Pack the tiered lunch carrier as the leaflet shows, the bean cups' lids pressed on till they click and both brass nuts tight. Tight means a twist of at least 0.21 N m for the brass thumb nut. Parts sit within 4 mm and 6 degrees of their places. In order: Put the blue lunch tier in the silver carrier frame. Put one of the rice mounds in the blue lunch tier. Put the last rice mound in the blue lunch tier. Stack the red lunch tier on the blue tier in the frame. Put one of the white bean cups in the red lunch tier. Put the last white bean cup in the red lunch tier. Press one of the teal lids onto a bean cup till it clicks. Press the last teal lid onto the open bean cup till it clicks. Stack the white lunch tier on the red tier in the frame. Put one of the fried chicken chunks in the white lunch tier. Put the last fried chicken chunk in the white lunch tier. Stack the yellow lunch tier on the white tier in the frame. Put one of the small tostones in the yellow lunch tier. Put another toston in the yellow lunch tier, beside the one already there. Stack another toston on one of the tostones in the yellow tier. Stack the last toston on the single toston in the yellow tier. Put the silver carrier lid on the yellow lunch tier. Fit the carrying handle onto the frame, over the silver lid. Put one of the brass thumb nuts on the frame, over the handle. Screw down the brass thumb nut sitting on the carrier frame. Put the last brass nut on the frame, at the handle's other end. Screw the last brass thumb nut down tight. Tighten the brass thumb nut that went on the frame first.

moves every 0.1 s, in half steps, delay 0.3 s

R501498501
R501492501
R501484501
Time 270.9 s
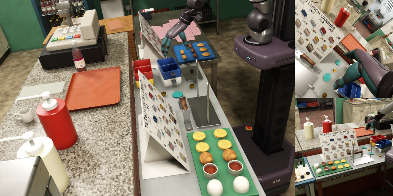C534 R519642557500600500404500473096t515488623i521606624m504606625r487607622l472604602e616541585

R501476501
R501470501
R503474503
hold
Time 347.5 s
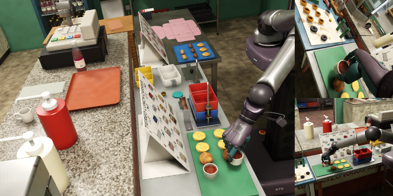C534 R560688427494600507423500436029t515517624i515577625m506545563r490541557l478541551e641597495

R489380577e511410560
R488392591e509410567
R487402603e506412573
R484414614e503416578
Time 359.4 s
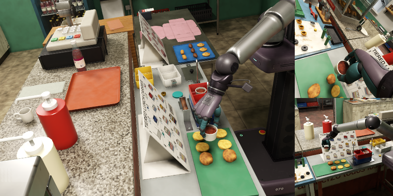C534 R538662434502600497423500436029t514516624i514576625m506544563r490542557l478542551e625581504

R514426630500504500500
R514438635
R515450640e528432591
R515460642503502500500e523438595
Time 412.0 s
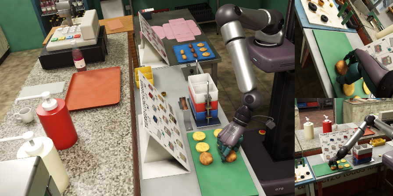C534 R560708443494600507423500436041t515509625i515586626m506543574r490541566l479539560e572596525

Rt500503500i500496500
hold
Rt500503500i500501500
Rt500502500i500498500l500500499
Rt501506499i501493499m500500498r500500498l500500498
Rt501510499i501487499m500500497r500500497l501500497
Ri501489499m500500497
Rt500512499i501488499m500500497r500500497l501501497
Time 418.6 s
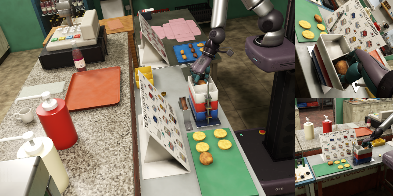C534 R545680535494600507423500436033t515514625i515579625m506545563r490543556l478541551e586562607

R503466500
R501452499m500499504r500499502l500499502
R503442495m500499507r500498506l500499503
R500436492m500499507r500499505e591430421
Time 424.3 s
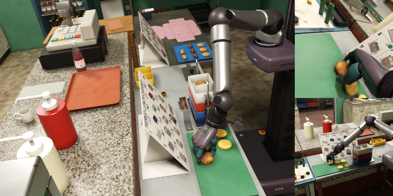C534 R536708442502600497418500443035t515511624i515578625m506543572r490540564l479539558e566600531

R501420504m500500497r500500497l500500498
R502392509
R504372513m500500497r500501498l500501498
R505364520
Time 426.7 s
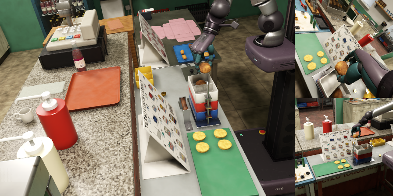C534 R545640506502600497418500442034t515512624i515577625m506545563r490542556l478542551e603548595

R508584512
R508552506
R505526503
hold
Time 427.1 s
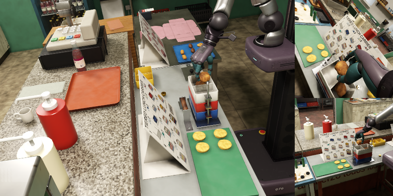C534 R545658514502600497419500442034t515512624i515577625m506545563r490542556l478542551e602548589

R503502503
hold
hold
hold
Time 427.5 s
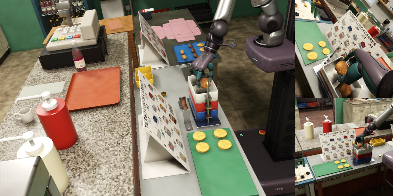C534 R546665514502600497419500441034t515512624i515577625m506545563r490542556l478542551e600548583

R501508501
R500522500e484508488
R501542499e453524496
R501558499e427542515
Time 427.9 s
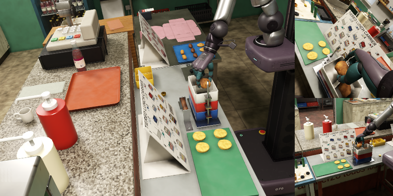C534 R546665514502600497419500441034t515512624i515577625m506545563r490542556l478542551e600548583

R503558497e418550525
R501550499e426550529
R501538499
R503528500
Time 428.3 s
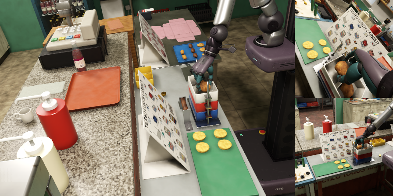C534 R546671514502600497419500441034t515512624i515577625m506545563r490542556l478542551e594551583

R503518500
hold
hold
hold
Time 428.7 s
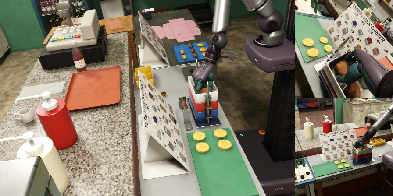C534 R546678514502600497419500441034t515512624i515577625m506545563r490542556l478542551e583558587

hold
Rt500506500i500494500
R501496504t499500500i500499500
R501494504t500498500i500502500
R501492504t500496500i500504500
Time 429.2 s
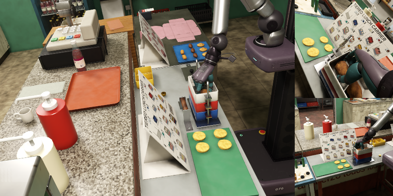C534 R546680514502600497419500441034t515512624i515577625m506545563r490542556l478542551e582559587

R501484501
R501472501
R503450503t500501500i500502500m500499504r500499504l501498502
R503434506501500499500t501502500m500500506l500499503e597438453
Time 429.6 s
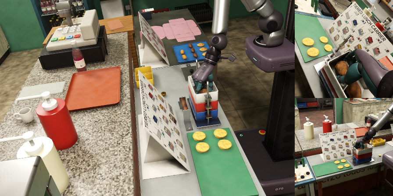C534 R546679514502600497419500441038t514510625i515580626m506545563r490542556l478542551e582559587

R502424509501500501500m500500506r500499507l501498506e609438456
R499424511m500500506l500499504
R499434525501498504500t500495500i500506500m500499505r500500504
R497458548505496506500m500499504r500500502l500500502
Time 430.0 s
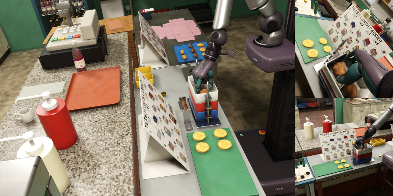C534 R546673515503600497419501441040t515509625i514583626m506544566r490541559l478541553e591552583

R498480572510492508500r500500502
R497496589512490508500l500500502
R497506592512490508500
R499512576510492508500
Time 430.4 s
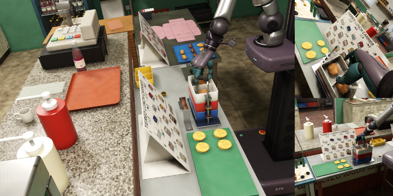C534 R545662518501600499419500441044t515506625i514588626m506544573r490541564l478540557e604546584

R500514554l501499501
R501510528504498504500
hold
hold
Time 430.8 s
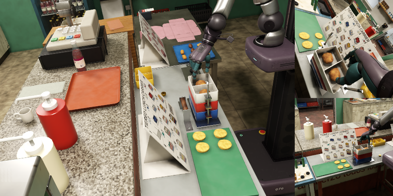C534 R544663532496600505422500437047t515504625i514589626m506544574r490540566l478540559e609545590

hold
hold
R501486501
R501470501
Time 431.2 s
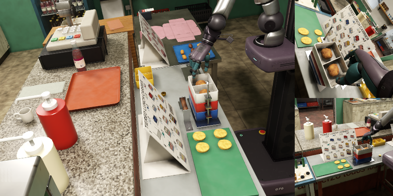C534 R544664535494600506423500436047t515504625i514589626m506544574r490540566l479539560e611544587

R500448506
R497428508500498503500
R492414515500494508500
R480406529500488518500e542528610
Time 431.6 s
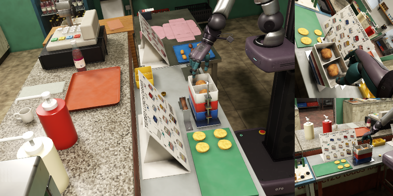C534 R544662535494600507423500436047t515504625i514589626m506544574r490540566l479539560e611545590

R466412546501484528500e536540621
R454430560501480537500e529548616
R445454568501478543500e527538586
R441478572502476544500e525528558
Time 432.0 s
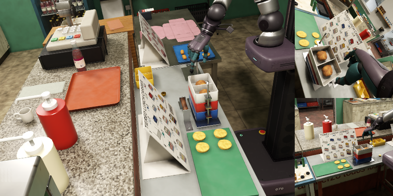C534 R542650537490599507425497434047t515504625i514589626m506544574r490540566l479539560e616547605

R439492573502476544500e514530552
R439502576503474543500e500556578
R438506580504472540500e489580601
R430510587505472539500e488588600
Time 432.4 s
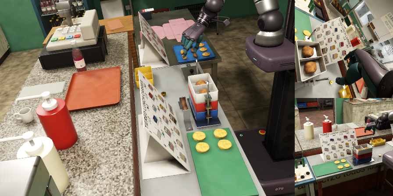C534 R533641547468595505435482426047t515504625i514589626m506544574r490540566l479539560e620554621

R423512594507470537500e484580581
R416516598508470536500e482562554
R412522603511468530500e470544532
R409530609514466525500e454528512
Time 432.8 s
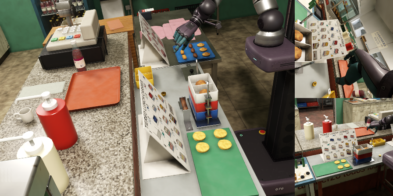C534 R522641559447585500452471417047t515504625i514589626m506544574r490540566l479539560e620564634

R409532606518468517500e441516494
R410536603518470508500e427512482
R411542602520472501500e416518476
R413548597521472497500e406526474
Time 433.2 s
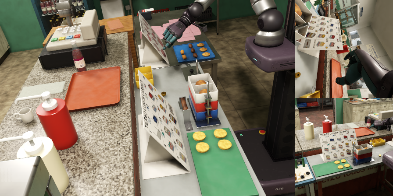C534 R507644575434574494473468409047t515504625i514589626m506544574r490540566l479539560e616572641

R414556593523474493500
R419564589525476489500
R422576584525478486500
R429588577523482484500
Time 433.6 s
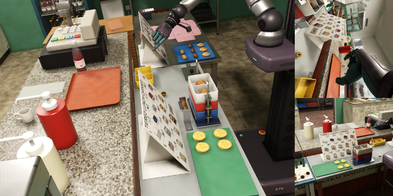C534 R492650591433573490489477403047t515504625i514589626m506544574r490540566l479539560e603575638

R436600566522484486500
R448612555519486488500
R458618543516490491500
R471618531512492492500
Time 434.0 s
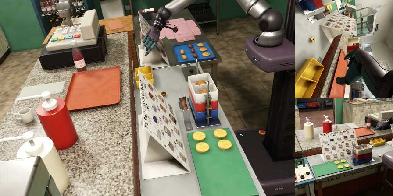C534 R479662605439579491501489401047t515504625i514589626m506544574r490540566l479539560e586584634

R482608519
R492588510
R498562504
R500534500503500500500
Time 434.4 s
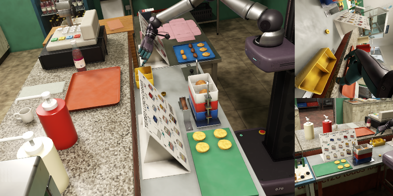C534 R471681614445583494508498400047t515504625i514589626m506544574r490540566l479539560e573600632

hold
hold
hold
R503498500
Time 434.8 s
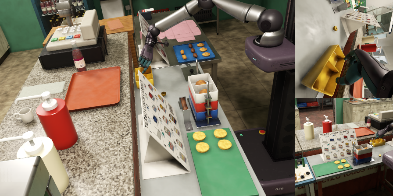C534 R470693615446584495509499400047t515504625i514589626m506544574r490540566l479539560e570609631

hold
hold
hold
R503496497
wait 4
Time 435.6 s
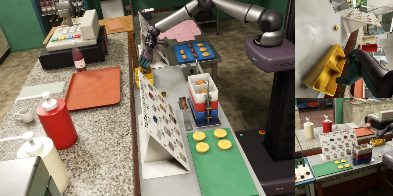C534 R470694615446584495509500400047t515504625i514589626m506544574r490540566l479539560e570609631

Rt500499500i501502500m500500503
Rt500494500i503507500m499502518
Rt500488500i506513500m499522541
Rt500486499i506513499m500545544
Rt500490498i506509498m501554530
Rm501538511
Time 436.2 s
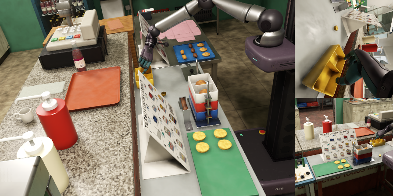C534 R470694615446584495509500400050t515503625i516592626m506543580r490540566l479539560e570609631

Rm501522501
hold
Rt500504501i500499500m500499499
R501502499t500517502i500489501m500488500
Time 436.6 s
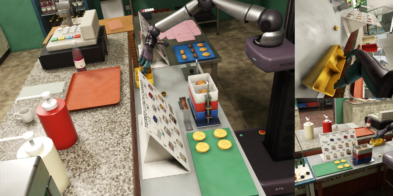C534 R470694615446584495509500400096t515489623i523603625m506597626r490540566l479539560e570609631

R501506499i501490500m500488500
R501514499t500513500m500488500
R500524497499500501500t500509500i500494499m500488500
R500534497t500511500i500490500m500488500
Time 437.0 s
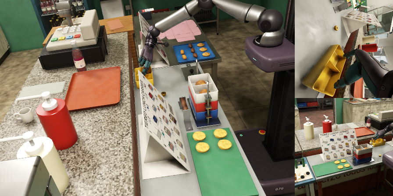C534 R470694615446584495509500400091t515494624i523599627m506600625r490540566l479539560e570609631

R500540497t500512500i500489500m500488500
R501538499t500510500i500489500m500488500
R501534499t500509500i500489500m500488500
R501528499t500509500i500488500m500489500
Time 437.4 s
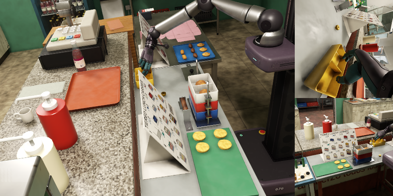C534 R470697615446584495509500400060t515510625i524587626m506584625r490540566l479539560e569612631

R503524497t500508500m500495500
R503518497t500504500i500494500m500497500
R501512499t500502499i500498499
R501510499t501511497i499493498m500493498r500500499l500501499
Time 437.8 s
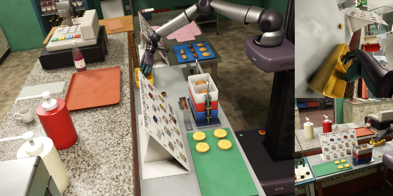C534 R469703615446584495509500400033t515523625i524572626m506569625r490540566l479539560e568616631

Rt500505500i500494500m500495500r500500501l500501500
R503504500i500497500m500496500
R504500499t500500501i500498501m500497501r500500501
Rt500503500i500496500m500495500l500499500
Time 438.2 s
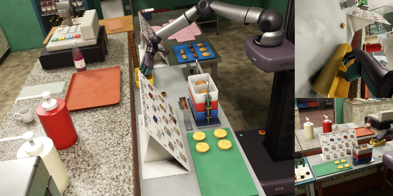C534 R469706615446584495509500400021t515529624i524565625m506565625r490540566l479539560e568618631

R501498499t500505500m500495500
Ri500495500m500495500
R501498499t500504500i500495500m500495500
Rt500505500i500495500m500495500
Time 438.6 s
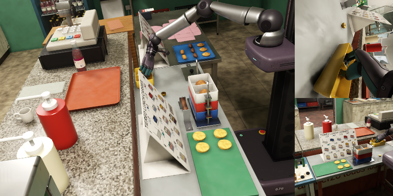C534 R470707615446584495509500400012t515533624i524560625m506559625r490540566l479539560e568619631

Ri500495500m500500499
R503498500t500506498i499497499m500496498r500500499
Rt502519492i498492496m499490495r500500497l500501498
Rt504530484i496486492m498484491l501500497
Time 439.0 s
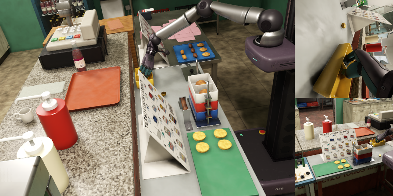C534 R470707614446584495509500400001t515538625i524554626m506554626r490540566l479539560e568619631

Rt504532482i496484492m498483490r500500497l501501497
R501494499t504532483r500500497l501501497
R501480499r500500497
R503458497i502483493m498484491r500500497l500500498
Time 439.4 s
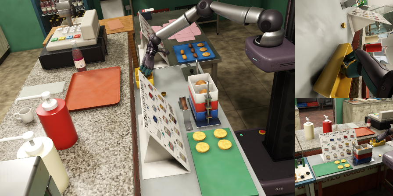C534 R470707615446584495509500400000t515540624i523553625m507553625r490540564l479539558e568619631

R504424496i502482492r500500497l500500498
R507396493
R512372489t502531484r500501497l500501498
R517362482i498484492l500501498
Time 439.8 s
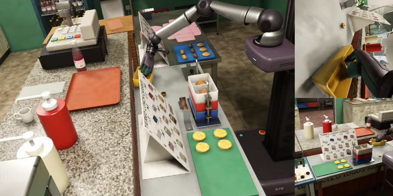C534 R470705615446584495509500400000t516541624i517553625m506551624r490540561l479540555e568617631

R524358473
R530360465t500532483i497485493r499501499l500501499e538392482
R539364457499498499500
R547368447
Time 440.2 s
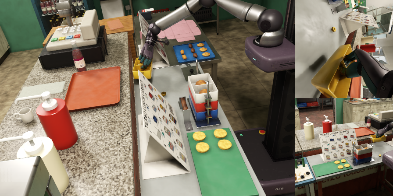C534 R471687613445584495509500400000t517540624i523553625m507551625r490541557l479541552e572604632

R554376438497500500500i495487494m498485491r500501499
R562384428497500500500
R569396422
R574406415i497484493
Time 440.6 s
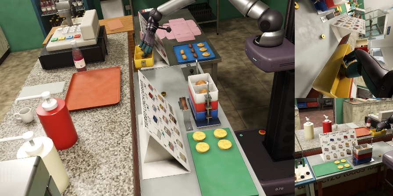C534 R476665607446584494509499400000t517540624i525552625m507551625r490542557l478542551e579586629

R580416409497500500500
R584426402
R589436398497500500500t501532483i492490495r500501500
R589444396497500500500
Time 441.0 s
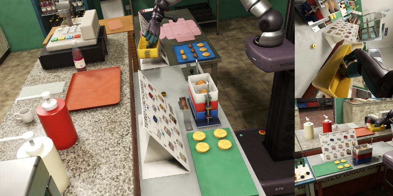C534 R486648595446584494509498400000t517540624i525553625m506551625r490543556l478542551e590570624

R591452394i493489494m498483489
R592460393496500498500t502531484i496484492m499483490e570440437
R596468392
R596474392
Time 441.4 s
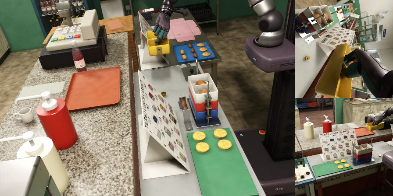C534 R499637579445583493509497400000t515541623i524553625m506553625r490543556l478542551e603557617

R595480390497500500500i493487494
R596484389
R596488389497500500500
R598492390
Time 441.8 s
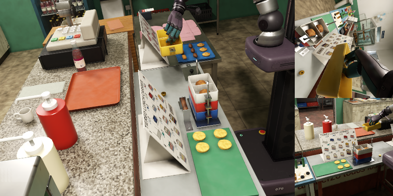C534 R514631562446583491509495400000t515540624i528551624m505553626r490543556l478542551e614548607

R598502390496500498500t504531484i494485493
R592520396
R583550407
R565576426497500500500i501482492m500484490e474506528
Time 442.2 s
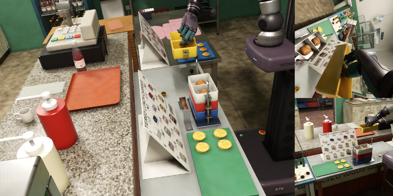C534 R529629544446583490509494401000t514541624i525552625m505553626r490543556l478542551e626542593

R544598453e411522610
R525606477t501530484i502480491m500487492
R513594494e360562650
R510572499e384568626
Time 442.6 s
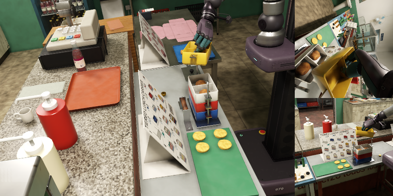C534 R543635527446583489508493401000t516541624i518554625m505550624r490543556l478542551e633540582

R508540500e429550580
Rt499531484i499481491e465528539
Re489510512
Re497504503
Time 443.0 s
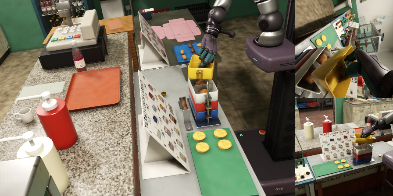C534 R545650524446583489508492401000t517541624i520554625m505550625r490543556l478542551e612548606

Rt498531484i495486493m499485491e500502497
Re500500497
Re500500497
Re500500497
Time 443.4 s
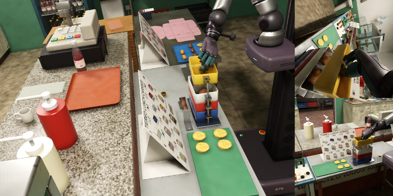C534 R546653524446583489508492401000t516540624i526552625m505552625r490543556l478542551e608552611

Ri497484493e500500497
hold
R501498501500498500500
R501498501500494500500i502482491
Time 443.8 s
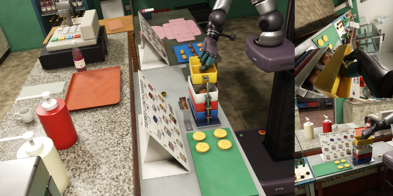C534 R546653524446583489508492401000t515540624i522553625m507552625r490543556l478542551e608552611

R500496503500492500500e507488478
R498496504499490499500e504492483
R498496504499488499500i500485492m497484490
R498498504499488499500
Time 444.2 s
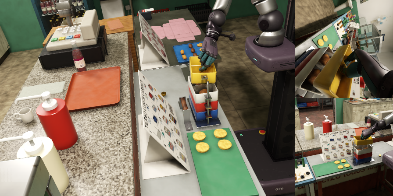C534 R546653524446583488510492401000t514540624i518552625m507552625r490543556l478542551e608551610

Ri498486494
Ri496489495
R503498503500498500500i497490496m496482489
Rt502531484i497488494
